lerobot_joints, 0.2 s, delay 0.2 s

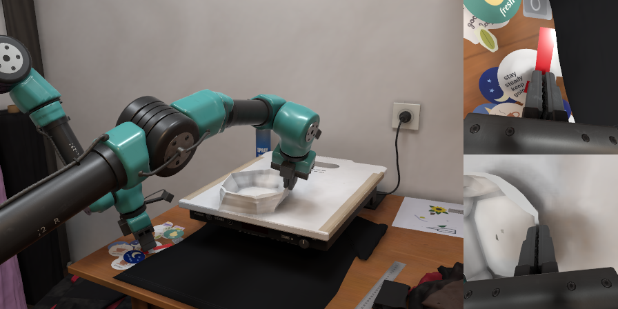R joints -5 67 35 -2 58 -14, 903 -181 192, 33 33 -89, 31 -92 -23, 2. L joints -5 53 114 -93 14 70, 657 107 19, 26 -11 -96, -40 -92 0, 3. Camera -8 -841 602, 70 66 -29, 68 -73 -3
{"right_j1.pos": -5.2, "right_j2.pos": 67.2, "right_j3.pos": 35.2, "right_j4.pos": -1.5, "right_j5.pos": 58.5, "right_j6.pos": -13.5, "right_grip.pos": 2, "left_j1.pos": -5.1, "left_j2.pos": 52.7, "left_j3.pos": 113.9, "left_j4.pos": -92.8, "left_j5.pos": 14.2, "left_j6.pos": 70.1, "left_grip.pos": 3}

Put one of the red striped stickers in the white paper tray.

{"right_j1.pos": -5.1, "right_j2.pos": 67.2, "right_j3.pos": 35.3, "right_j4.pos": -1.5, "right_j5.pos": 58.5, "right_j6.pos": -13.5, "right_grip.pos": 5, "left_j1.pos": -8.0, "left_j2.pos": 51.0, "left_j3.pos": 110.6, "left_j4.pos": -71.5, "left_j5.pos": 15.6, "left_j6.pos": 51.0, "left_grip.pos": 5}
